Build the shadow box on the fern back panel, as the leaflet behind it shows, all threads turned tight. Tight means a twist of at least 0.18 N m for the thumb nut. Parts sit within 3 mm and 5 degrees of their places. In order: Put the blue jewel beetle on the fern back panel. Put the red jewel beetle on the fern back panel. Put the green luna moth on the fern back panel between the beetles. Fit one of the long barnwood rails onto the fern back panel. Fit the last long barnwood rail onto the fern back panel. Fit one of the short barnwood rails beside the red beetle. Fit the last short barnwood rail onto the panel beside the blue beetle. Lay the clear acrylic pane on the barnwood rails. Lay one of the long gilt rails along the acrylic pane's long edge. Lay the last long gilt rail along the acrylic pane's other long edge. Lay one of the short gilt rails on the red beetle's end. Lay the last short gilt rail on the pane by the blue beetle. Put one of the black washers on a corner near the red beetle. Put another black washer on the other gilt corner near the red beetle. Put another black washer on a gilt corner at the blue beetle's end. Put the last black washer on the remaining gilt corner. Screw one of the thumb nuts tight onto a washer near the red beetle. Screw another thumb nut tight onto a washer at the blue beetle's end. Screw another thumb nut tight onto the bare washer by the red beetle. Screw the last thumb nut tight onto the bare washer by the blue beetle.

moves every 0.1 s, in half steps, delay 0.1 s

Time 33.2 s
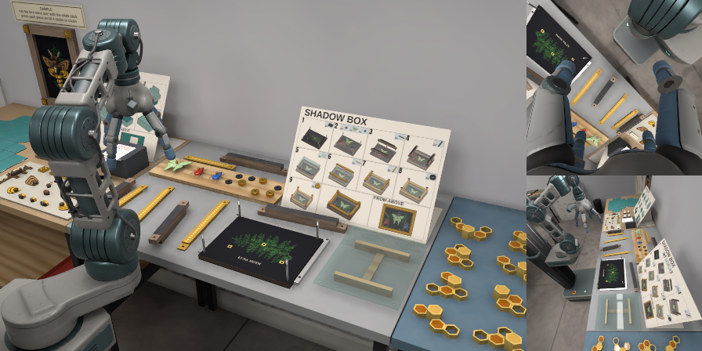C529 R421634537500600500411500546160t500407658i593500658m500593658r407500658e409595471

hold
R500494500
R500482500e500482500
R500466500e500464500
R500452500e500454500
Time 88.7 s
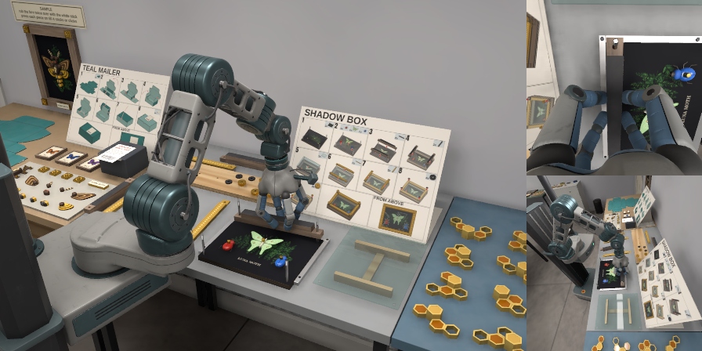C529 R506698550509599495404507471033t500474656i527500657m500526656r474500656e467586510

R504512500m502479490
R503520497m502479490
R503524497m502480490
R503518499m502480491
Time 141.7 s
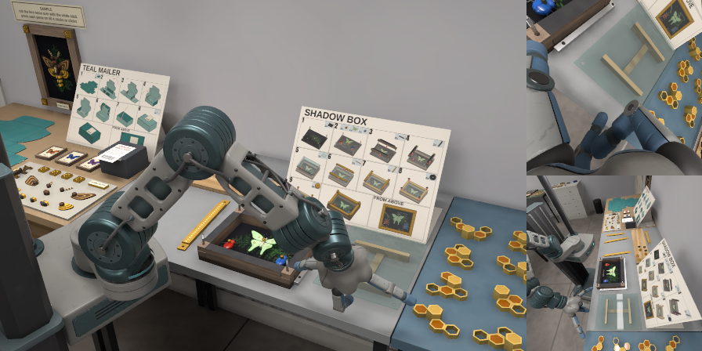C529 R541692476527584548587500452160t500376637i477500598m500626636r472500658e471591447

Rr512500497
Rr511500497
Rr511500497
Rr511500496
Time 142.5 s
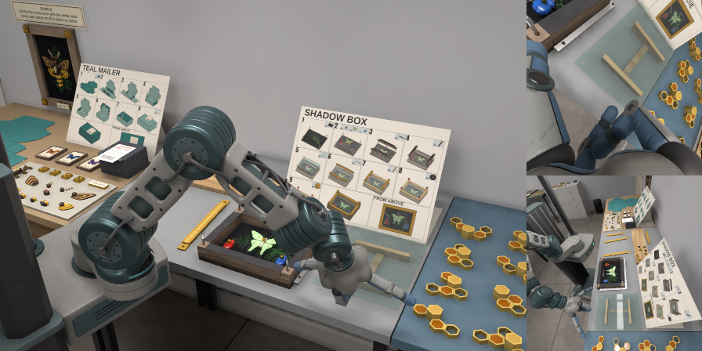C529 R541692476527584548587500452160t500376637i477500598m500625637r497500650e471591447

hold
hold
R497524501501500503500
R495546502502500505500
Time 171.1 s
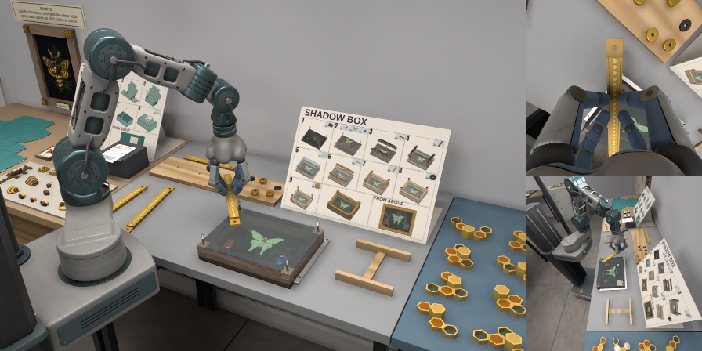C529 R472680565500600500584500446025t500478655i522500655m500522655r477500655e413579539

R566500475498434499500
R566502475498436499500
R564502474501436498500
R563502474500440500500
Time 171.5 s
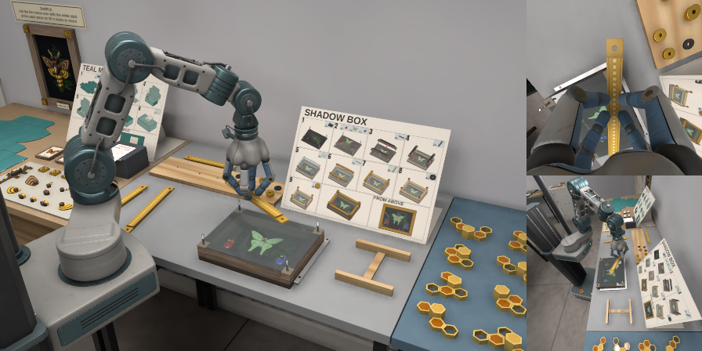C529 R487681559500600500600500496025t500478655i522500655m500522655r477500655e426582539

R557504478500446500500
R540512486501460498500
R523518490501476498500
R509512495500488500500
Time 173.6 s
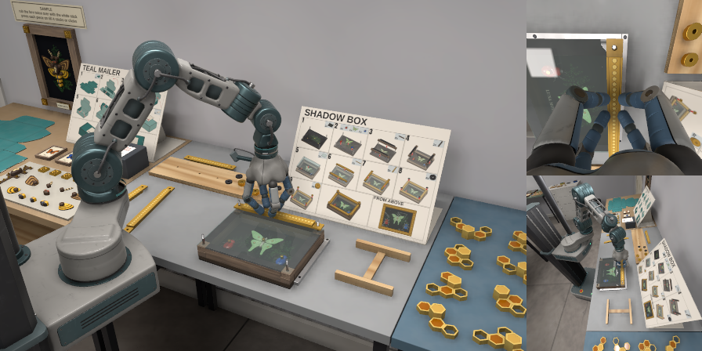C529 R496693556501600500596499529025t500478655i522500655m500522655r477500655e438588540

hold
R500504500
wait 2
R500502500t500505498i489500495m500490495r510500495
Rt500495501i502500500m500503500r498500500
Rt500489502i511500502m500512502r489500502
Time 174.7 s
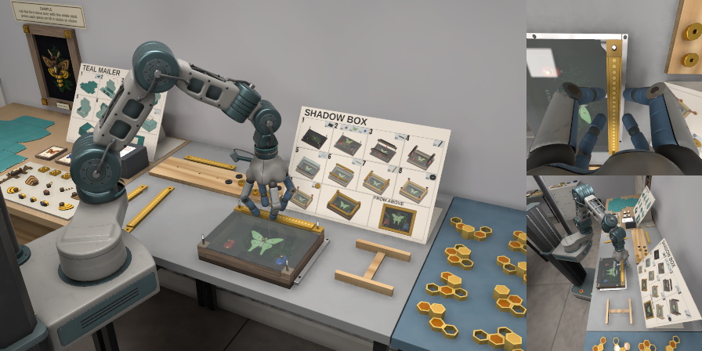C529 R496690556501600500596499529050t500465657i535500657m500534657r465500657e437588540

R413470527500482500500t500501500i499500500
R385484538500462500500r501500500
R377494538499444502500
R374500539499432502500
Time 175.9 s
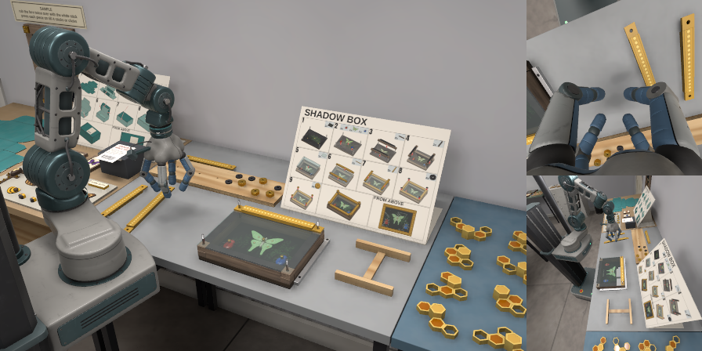C529 R424685579501600500497500600050t500466657i535500657m500535657r466500657e389576535

R401514531499440502500
R436526519499460502500
R468534509500480500500
R492524503
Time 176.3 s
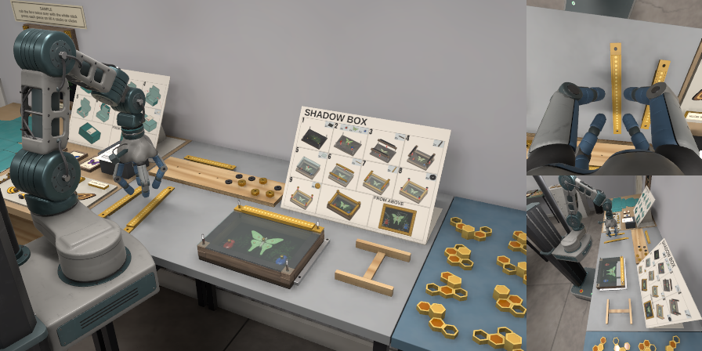C529 R406689584501600499460501592050t500466657i535500657m500535657r466500657e381576536

R499510502
hold
hold
R503522499
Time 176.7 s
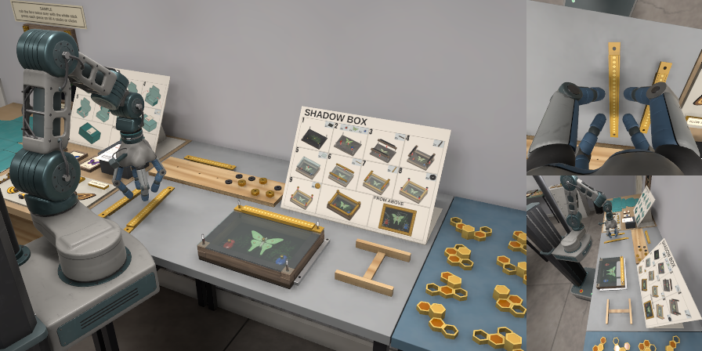C529 R406691585501600500459501591050t500466657i535500657m500535657r466500657e382577538

R502546501
R502558501
R500558500
R498546499502500501500
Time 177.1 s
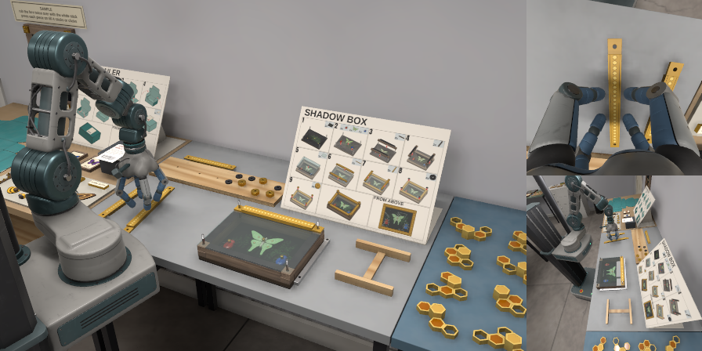C529 R406702585501600499459501591050t500466657i535500657m500535657r466500657e386580545

R500532500
hold
R501504498
R500500500500500500500
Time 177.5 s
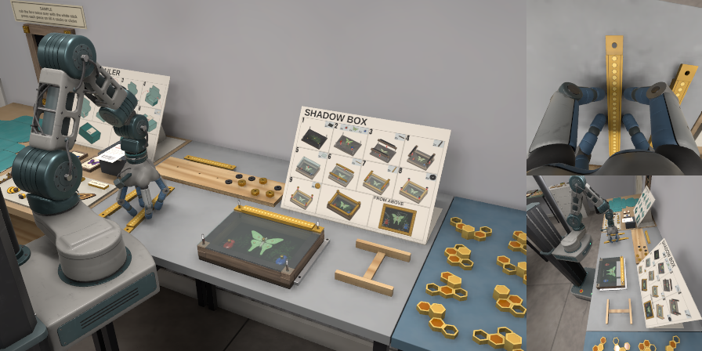C529 R406706585500600500459500591050t500466657i535500657m500535657r466500657e387582548

hold
Rt500505500i496500500m500495500r505500500
hold
R500502500i495500500m500495500r505500500
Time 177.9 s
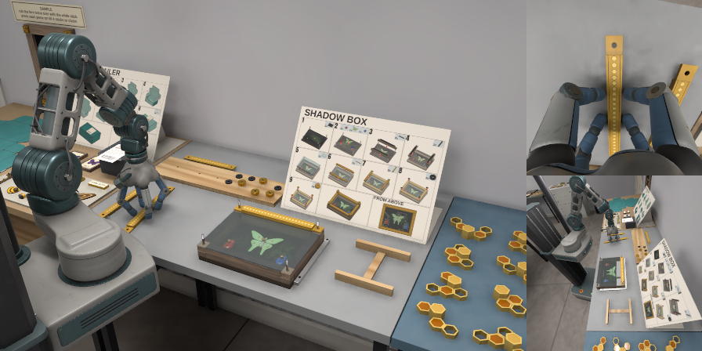C529 R406706585500600500459500591046t500468657i533500657m500533657r468500657e387582548

Rt500505500i495500500m500495500r505500500
Rm500495500r505500500
Rt500502500i495500500m500495500r505500500
Rt500503499i495500498m500495498r505500498
R501502498t500508496i486500494m500486494r513500494
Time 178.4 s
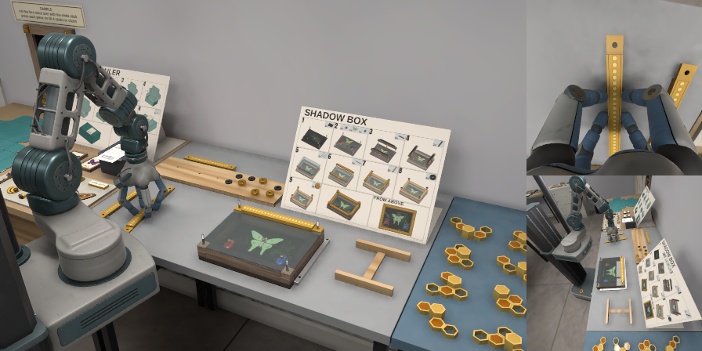C529 R406706585500600500459500591038t500472658i529500658m500529658r472500658e387582548

Rt500514494i479500490m500478490r521500490
R501496498t500514493i478500489m500478489r522500489
R500486500t500513494i479500490r521500490
R500466500i482500492m500481491r519500491
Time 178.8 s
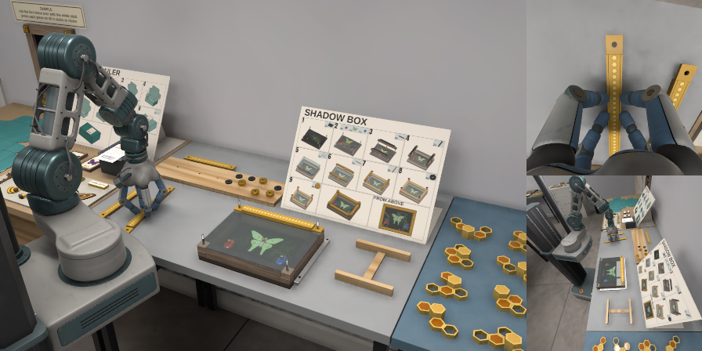C529 R406705585500600500459500591026t500478655i523500655m500523655r478500655e387582548

R500448500i484500492
R506416496500504500500
R514398486500510500500
R542408461500528500500
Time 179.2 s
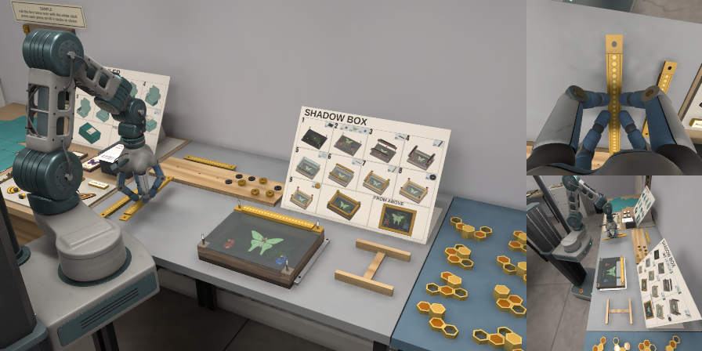C529 R407689584500600500462500593026t500478655i523500655m500523655r478500655e382576536

R568434435499546502500
R586466416499560502500
R593490410497564501500
R593500408498566499500
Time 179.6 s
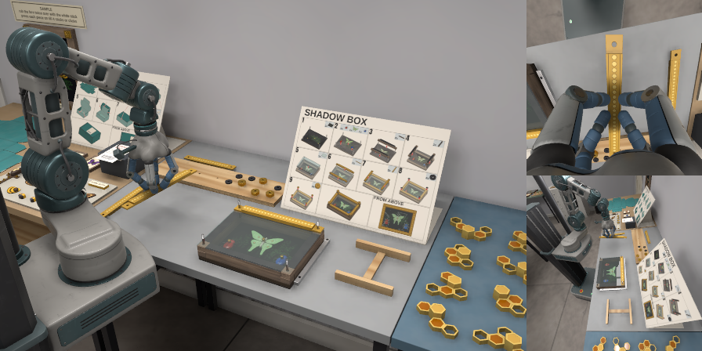C529 R421680570500600501495499600026t500478655i523500655m500523655r478500655e381574527

R594500407498566499500
R594500407498566499500
R593500408498566499500
R595500409498566499500
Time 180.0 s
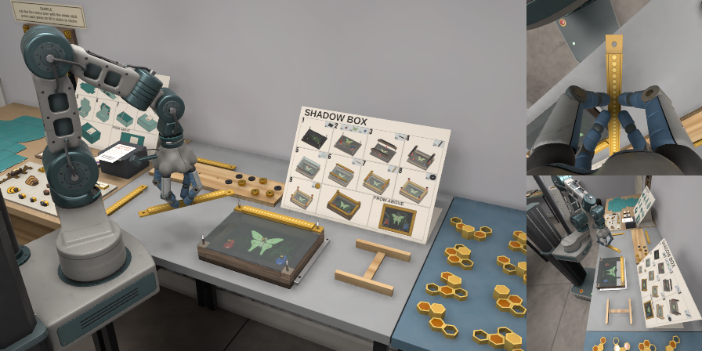C529 R441680551500600500542500591026t500478655i523500655m500523655r478500655e386573527

R593500408500566500500
R593500408500566500500e574506500
R590500411498564499500
R582502415498560499500
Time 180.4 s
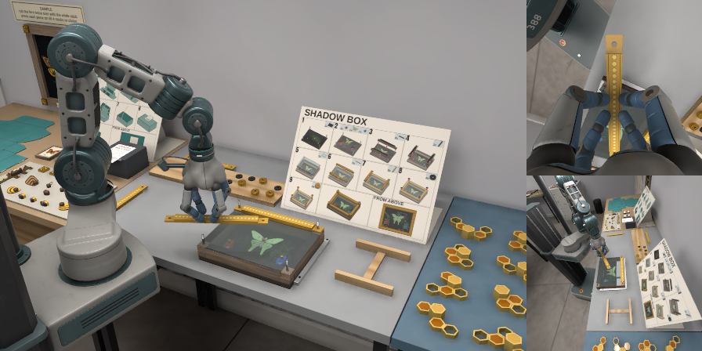C529 R461680532499600501580500561026t500478655i523500655m500523655r478500655e399574529

R579506426499554497500
R558514448499538497500
R531516467498522499500
R512512486498510499500
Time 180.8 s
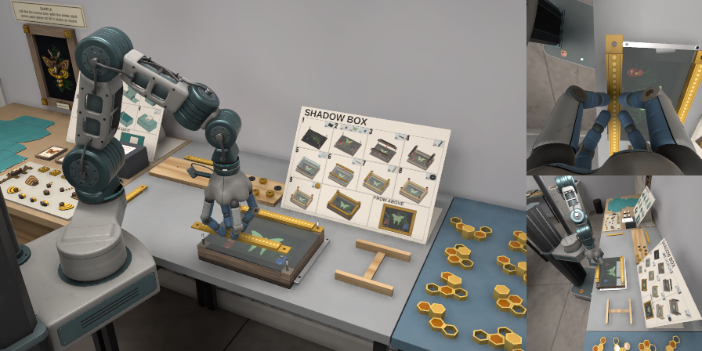C529 R475682518500600500595500530026t500478655i523500655m500523655r478500655e415576527

hold
hold
hold
R502510501
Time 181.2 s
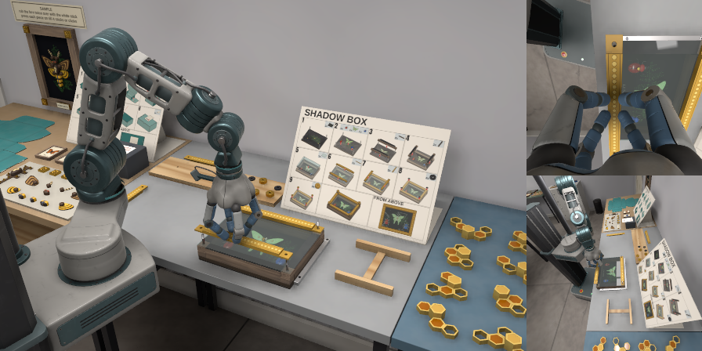C529 R476683517500600500596500528026t500478655i523500655m500523655r478500655e418576526

R504520500
R503520499
R500514500
R500508500
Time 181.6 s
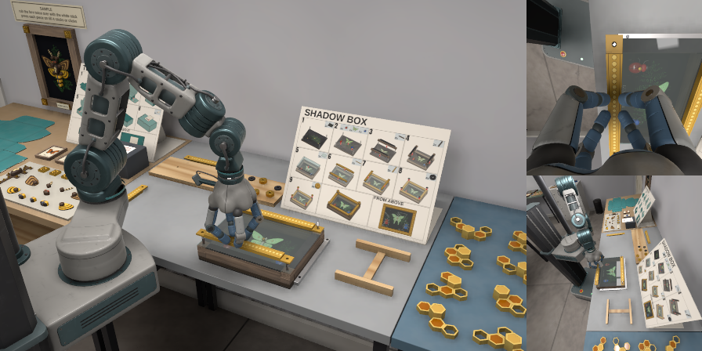C529 R476687517500600500596500528026t500478655i523500655m500523655r478500655e420577526

hold
hold
hold
R500512500
R499526497
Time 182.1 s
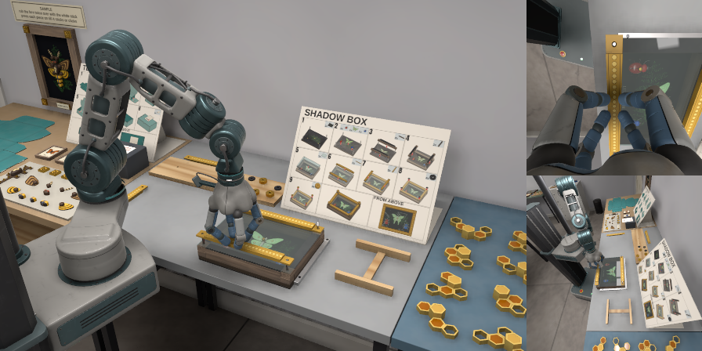C529 R476687517500600500596500528026t500478655i523500655m500523655r478500655e421577526

R499532497
R500526500
R498514499
hold
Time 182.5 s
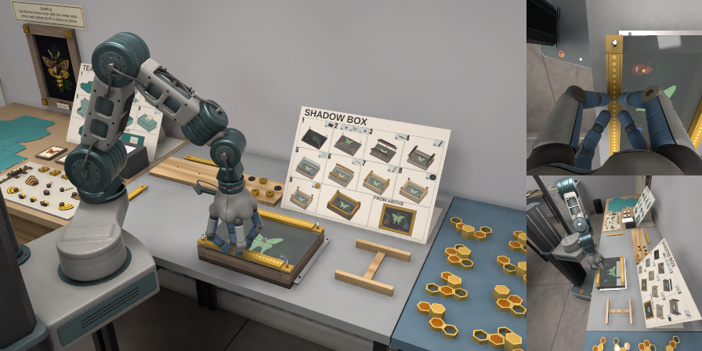C529 R476693516500600500596500528026t500478655i523500655m500523655r478500655e424579525

hold
Rt500507497i486500493m500486493r514500493
R500498500t500499500i496500498m500496498r504500498
Rt500491502i508500501m500508501r492500501
R500494500t500488502i512500502m500512502r488500502
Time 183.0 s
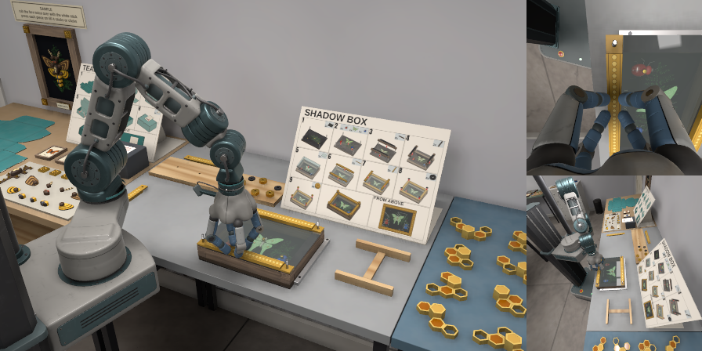C529 R476693517500600500596500528028t500476655i523500655m500523655r477500655e424579525

R497476501500498500500t500489503i513500503m500513503r486500503
R490458509500494500500t500494501i508500502m500508502r492500501
R459458537500480500500i503500501m500503501
R428470566502464501500
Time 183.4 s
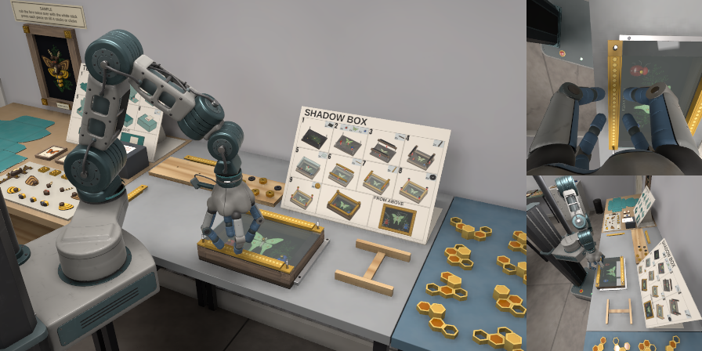C529 R474687518500600500595500531050t500465658i535500657m500535658r465500658e420577526

R410484582500456500500
R405496585500454500500
R404500586500452500500t500501500
R402500588501452503500
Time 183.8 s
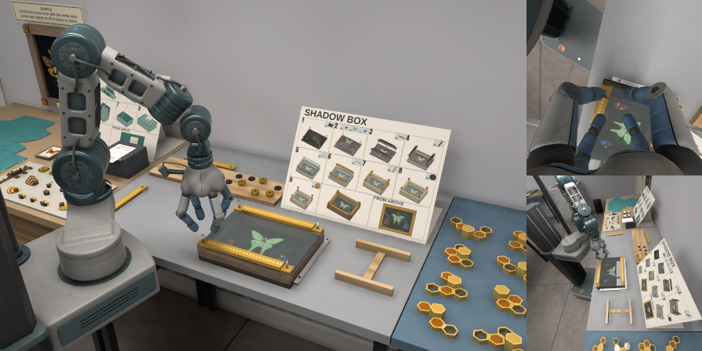C529 R455685535501600500581500559051t500465657i535500658m500535658r465500657e401574529

R402500588501452503500
R404500586499452502500
R404500586500452500500
R403500586502452501500
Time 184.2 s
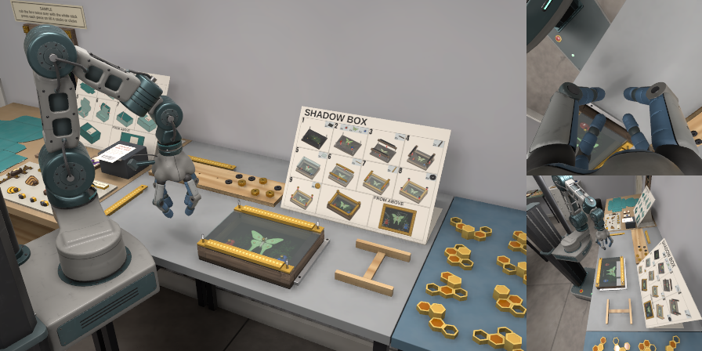C529 R435685553500600499555500584050t500466657i535500658m500535658r465500657e387573528

R404500586502452501500e467506497
R404500588501452503500e474508507
R402500588501452503500
R406500587502452501500
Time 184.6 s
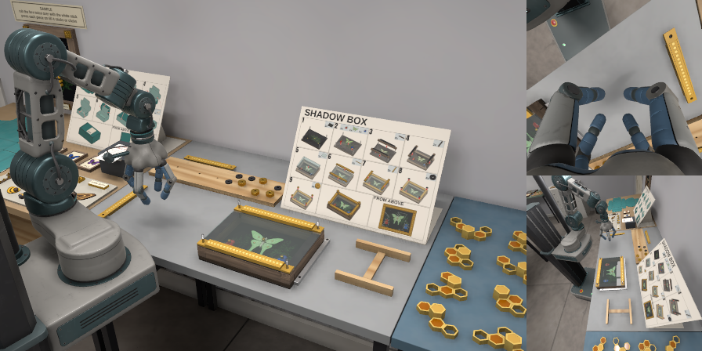C529 R414685572500600499522501598050t500466657i535500658m500535658r465500657e380574527

R406500587502452501500
R405502585502454501500
R412506579502456501500
R425514569502462501500
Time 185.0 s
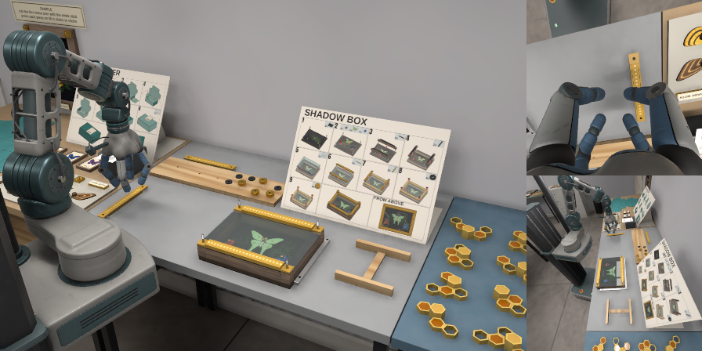C529 R394685590500600500488501599050t500466657i535500658m500535658r465500657e376576534

R452526543502476501500
R479534520502488501500
R496524505
hold
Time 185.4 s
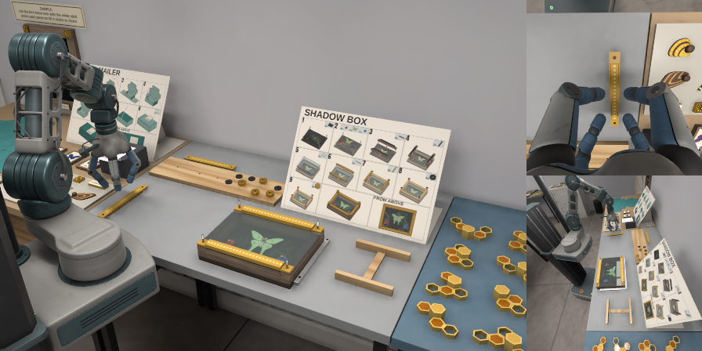C529 R385691598500600500472500596050t500466657i535500658m500535658r465500657e374579542

R502500501
hold
R502502501
R501516498
R501532498
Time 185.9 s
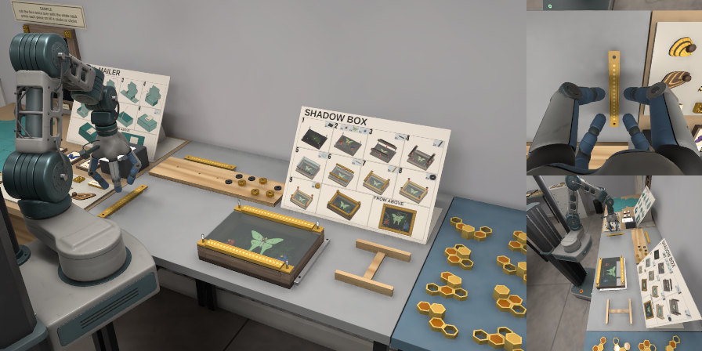C529 R385691598500600500472500596050t500466657i535500658m500535658r465500657e374580543

R500544500e501520524
R500548500
R500544500
R502538501
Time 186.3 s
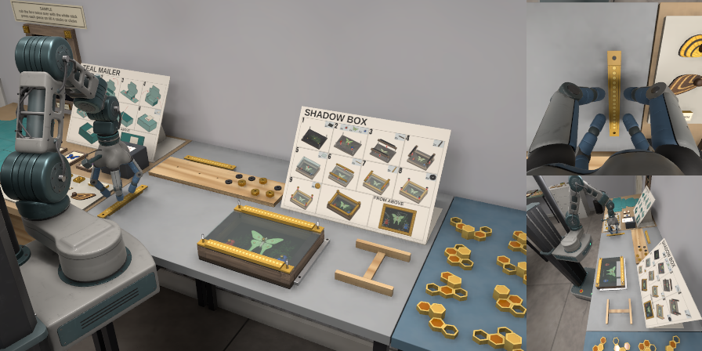C529 R385699598500600500472500596050t500466657i535500658m500535658r465500657e375583548

R502528501
R501520498
R501510498
hold
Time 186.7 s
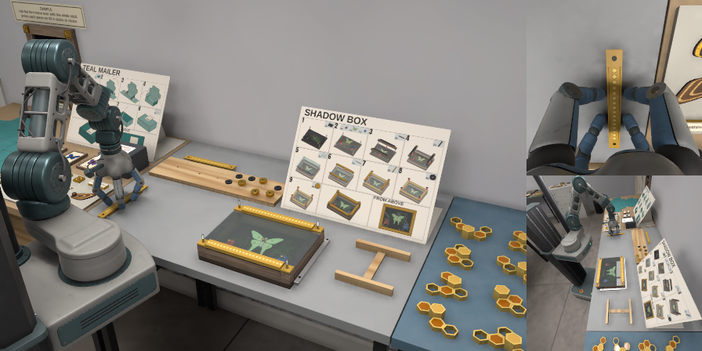C529 R385706598500600500472500596050t500466657i535500658m500535658r465500657e376586552

hold
R500500500t500505500i495500500m500494500r504500500
R500502500
Rt500505500i495500500m500494500r504500500
Rt500505500i495500500m500494500r504500500
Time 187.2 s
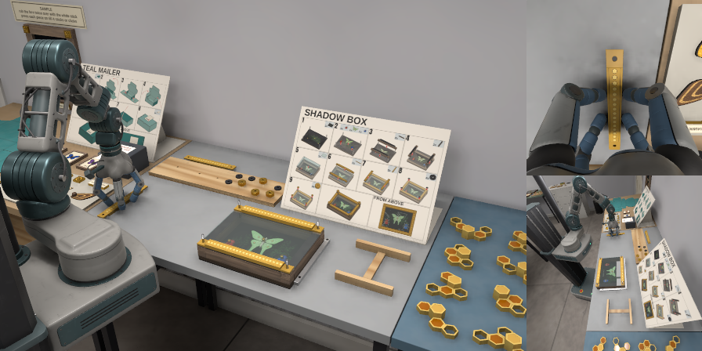C529 R385706598500600501472500596043t500469657i532500658m500532658r468500657e376586552

Rt500505500i495500500m500494499r504500500
Rt500499500i498500500m500494499r504500500
Rt500501499i498500499m500498499r501500500
R500502500t500507497i490500496m500490496r508500497
R500496500t500513495i482500492m500482492r517500493
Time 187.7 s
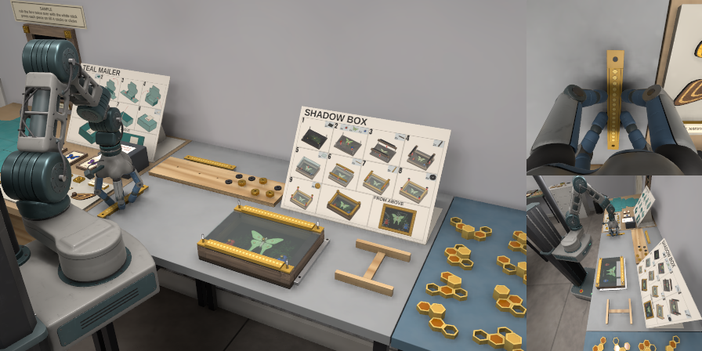C529 R385706598500600501472499596037t500471658i529500658m500527658r471500658e376586552

R500486500t500516493i476500489m500477489r522500489
R501468498i478500490
R501450498t500510495i483500492r516500492
R506420496t500511495i482500491m500482491r517500492
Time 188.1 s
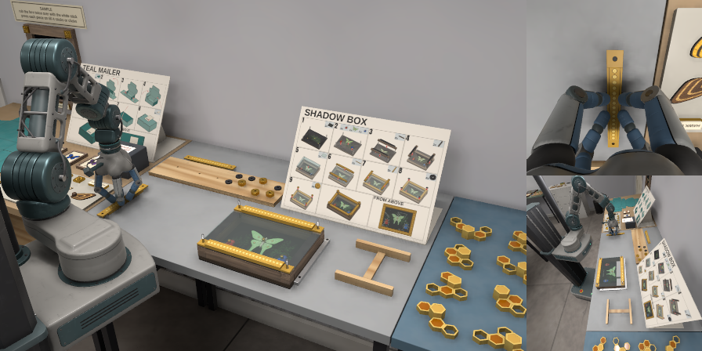C529 R385702598500600500472500596025t500478655i522500655m500521656r477500655e375583548

R518402488
R550416468
R582444447
R600472435497500501500
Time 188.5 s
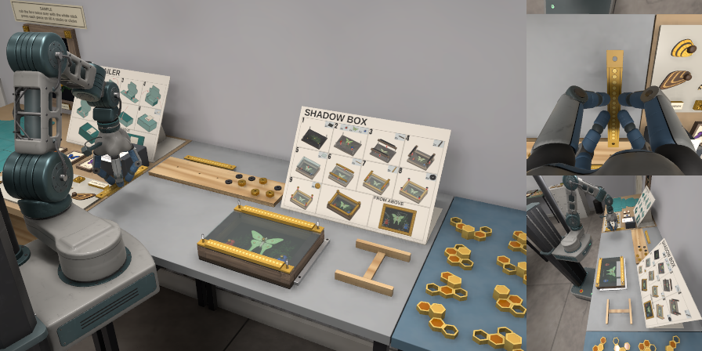C529 R389686595500600501472499596025t500478655i522500655m500521656r477500655e375578538

R606490431
R606500431
R606502431
R607500429
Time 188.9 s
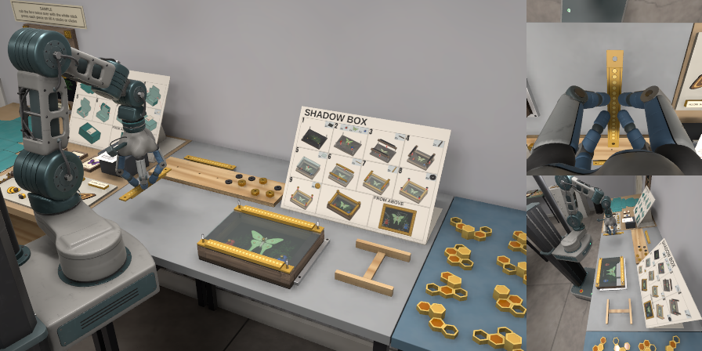C529 R411682581500600500472499596025t500478655i522500655m500521656r477500655e381575531

R607500429
R606500431
R604500430
R604500430
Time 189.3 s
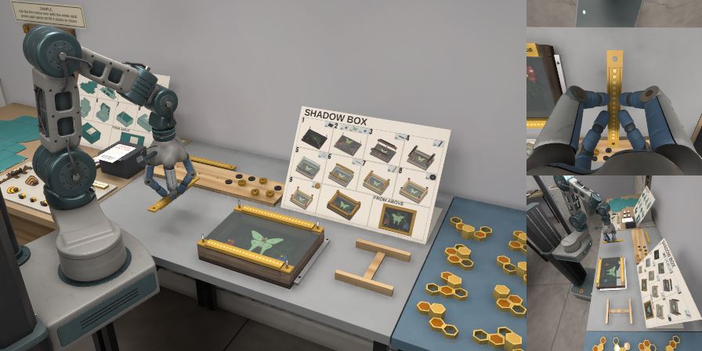C529 R434682566499600500472499596025t500478655i522500655m500521656r477500655e388574530

R603500432e554506511
R597502438e558512506
R582504442
R561512460
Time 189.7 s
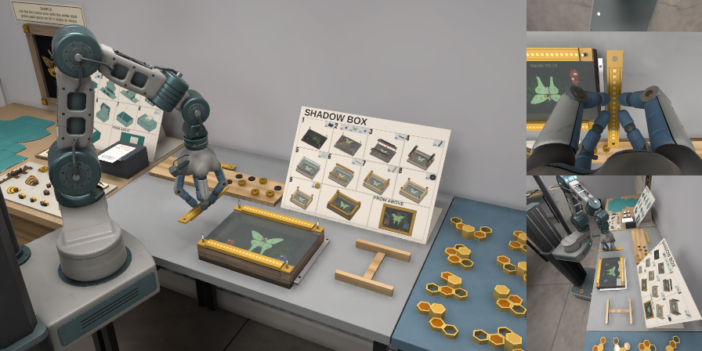C529 R455683552499600500472499596025t500478655i522500655m500521656r477500655e400575532

R538518476
R515514491
R503504497
hold
